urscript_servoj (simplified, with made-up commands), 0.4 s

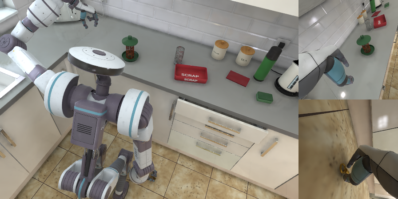R joints 26 10 -45 33 110 59 -77, 215 -344 24, -11 -65 -75, 98 -20 3, 14, tips 21 34 153, 23 81 155, 9 54 93. L joints 134 68 -68 104 106 -81 -5, 685 328 1144, 0 -1 -100, -71 71 0, 24, tips 21 -28 154, 22 -89 155, 9 -54 93. Torso joints 296. Camera -503 -380 1958, 63 13 -76, 27 -96 6
right: servoj([0.4530, 0.1730, -0.7819, 0.5706, 1.9199, 1.0299, -1.3356])
right: rq_move(226)
right: set_thumb([0.021, 0.034, 0.153])
right: set_index([0.023, 0.081, 0.155])
right: set_middle([0.009, 0.054, 0.093])
left: servoj([2.3432, 1.1907, -1.1826, 1.8151, 1.8413, -1.4219, -0.0823])
left: rq_move(204)
left: set_thumb([0.021, -0.028, 0.154])
left: set_index([0.022, -0.089, 0.155])
left: set_middle([0.009, -0.054, 0.093])
set_torso([0.296])

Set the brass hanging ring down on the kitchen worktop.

right: servoj([0.4394, 0.1897, -0.7785, 0.5998, 1.9183, 0.9978, -1.2868])
right: rq_move(229)
right: set_thumb([0.022, 0.036, 0.153])
right: set_middle([0.009, 0.055, 0.092])
left: servoj([2.3428, 1.1907, -1.1828, 1.8142, 1.8414, -1.4217, -0.0831])
left: rq_move(203)
